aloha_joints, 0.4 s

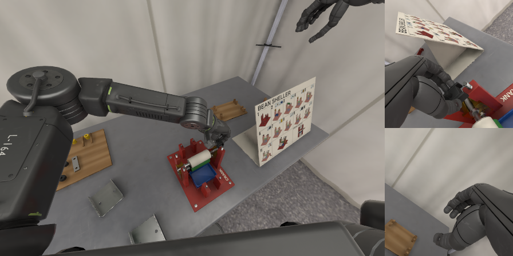R joints 109 71 -68 92 95 -75 4, 531 -361 1226, 28 10 -96, 90 33 29, 35, tips 12 15 104, 18 63 105, 3 63 105, -11 64 102, -23 65 92. L joints 99 13 -105 110 71 -43 39, 399 -133 921, 0 -1 -100, -35 94 -1, 21, tips 13 -25 104, 17 -58 105, 4 -58 105, -10 -56 102, -24 -55 92. Torso joints 669. Base. Camera 130 -9 1335, 64 -6 -77, -9 -100 0
[1.729, 0.221, -1.825, 1.919, 1.241, -0.745, 0.678, 0.26, 0.013, -0.025, 0.104, 0.017, -0.058, 0.105, 0.004, -0.058, 0.105, -0.010, -0.056, 0.102, -0.024, -0.055, 0.092, 1.899, 1.242, -1.185, 1.614, 1.653, -1.316, 0.079, 0.43, 0.012, 0.015, 0.104, 0.018, 0.063, 0.105, 0.003, 0.063, 0.105, -0.011, 0.064, 0.102, -0.023, 0.065, 0.092, 0.669, 0.000, 0.000, 0.000]

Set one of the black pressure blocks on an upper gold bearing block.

[1.665, 0.205, -1.877, 1.896, 1.139, -0.709, 0.716, 0.08, 0.014, -0.037, 0.100, 0.017, -0.051, 0.104, 0.003, -0.055, 0.104, -0.010, -0.054, 0.101, -0.023, -0.055, 0.092, 1.898, 1.242, -1.185, 1.611, 1.653, -1.314, 0.076, 0.44, 0.012, 0.015, 0.104, 0.018, 0.063, 0.105, 0.003, 0.063, 0.105, -0.011, 0.064, 0.102, -0.023, 0.065, 0.092, 0.669, 0.000, 0.000, 0.000]
